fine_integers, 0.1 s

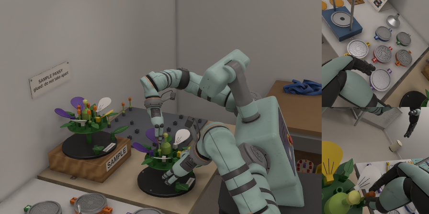R 450 64 955, 0 0 -100, -31 95 0, 3, tips 13 27 105, 13 50 106, 6 37 58. L 329 353 1038, 36 -80 -48, -52 -60 62, 81, tips 13 10 103, 18 -89 104, 3 -89 105. Base. Camera 119 1372 1680, 22 -89 -41, -97 -23 -3
45010,6431,95478,4984,-31005,-3,328,1305,2741,10451,1343,4965,10568,552,3692,5758,32925,35320,103780,21148,-4005,7323,8060,1269,1030,10332,1783,-8901,10427,340,-8950,10525,0,0,0

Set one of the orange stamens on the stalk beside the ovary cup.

45106,6349,95507,4974,-31005,-6,0,1356,3167,10337,1397,4551,10445,548,3687,5741,32935,35304,103778,21160,-4007,7314,8060,1269,1029,10332,1783,-8901,10427,339,-8950,10525,0,4,1
